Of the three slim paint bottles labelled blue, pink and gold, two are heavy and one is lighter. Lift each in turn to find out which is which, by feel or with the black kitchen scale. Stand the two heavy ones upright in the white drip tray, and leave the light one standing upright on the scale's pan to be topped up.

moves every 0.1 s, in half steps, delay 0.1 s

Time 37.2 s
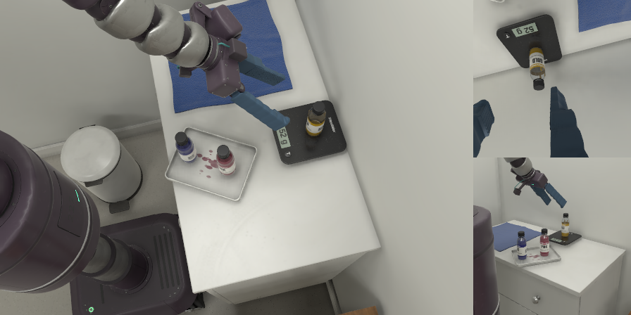C569 R507708373567574508489499599093e424599369

hold
hold
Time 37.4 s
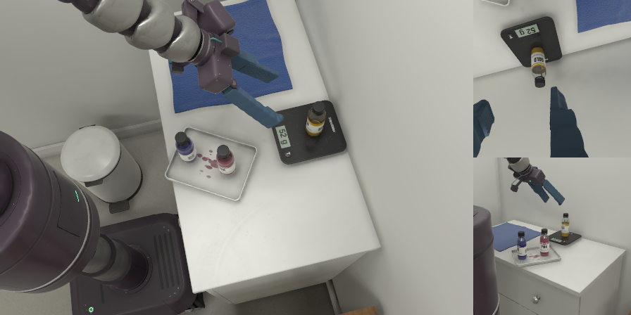C569 R506707373567574508489499599093e423598369

hold
R496494498
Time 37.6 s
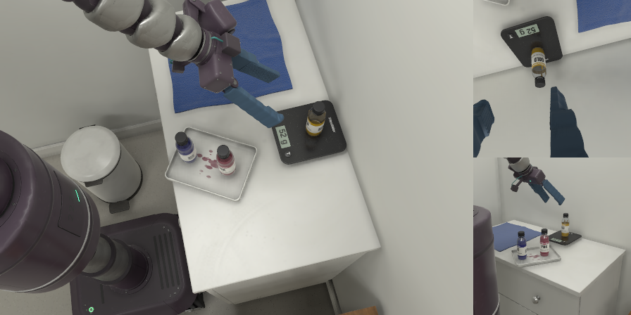C569 R507707373566574507489500599093e422598369

hold
hold
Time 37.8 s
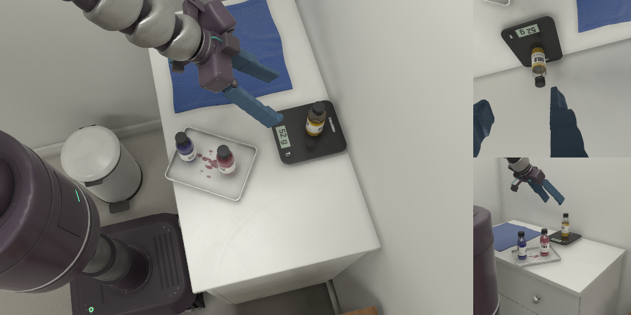C569 R506707373566574507489500599093e422598369

hold
hold
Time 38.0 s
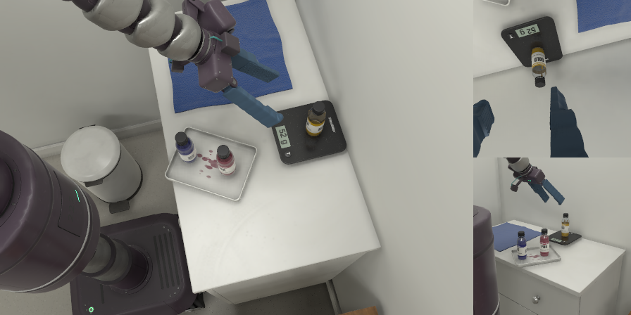C569 R506707373566574507489500599093e422598370

hold
hold
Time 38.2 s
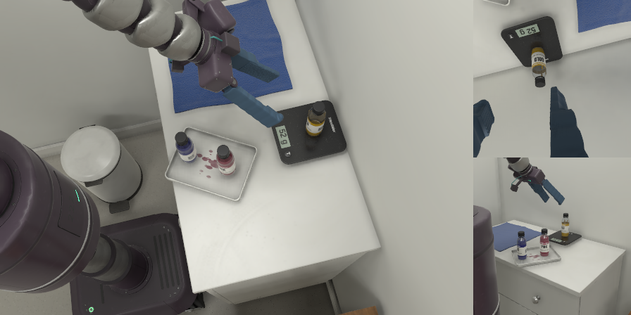C569 R506707373566574507489500599093e422598370

hold
hold
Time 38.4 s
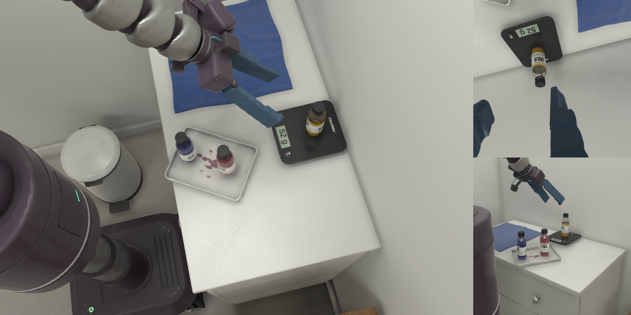C569 R506707373566574507489500599093e422598370

hold
hold
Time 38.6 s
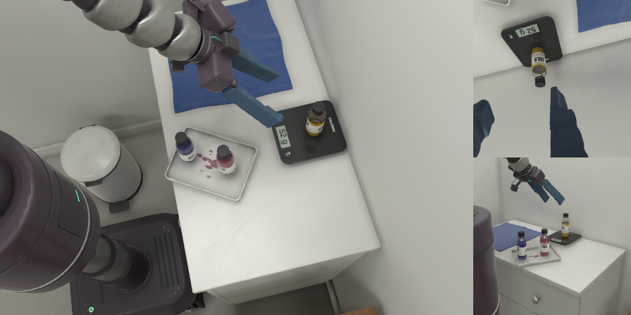C569 R506707373566574507489500599093e422598370

done
